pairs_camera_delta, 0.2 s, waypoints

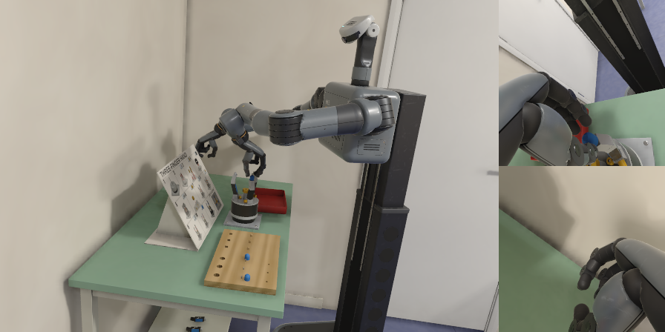R -204 -40 1858, -7 96 29, -99 -11 13, 7, tips 17 30 107, 25 63 109, 6 44 75, -13 40 67. L 13 26 1516, -12 93 34, -91 3 -40, 21, tips 16 -28 124, 25 -65 125, 6 -65 124, -13 -40 66. Base. Camera 679, 8 -95 -29

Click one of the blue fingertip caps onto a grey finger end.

R: position x=+0 y=+0 z=+0 thumb thumb_x=+0 thumb_y=+0 thumb_z=+0 index index_x=+0 index_y=+0 index_z=+0 middle middle_x=+0 middle_y=+0 middle_z=+0 ring ring_x=+0 ring_y=+0 ring_z=+0 | L: position x=+0 y=-4 z=-1 rotation rx=+0.4 ry=+0.0 rz=+0.1 grip=+1 thumb thumb_x=+0 thumb_y=+0 thumb_z=+0 index index_x=+0 index_y=+0 index_z=+0 middle middle_x=+0 middle_y=+0 middle_z=+0 ring ring_x=+0 ring_y=+0 ring_z=+0 | base forward=+0 left=+0 turn_left=+0.0
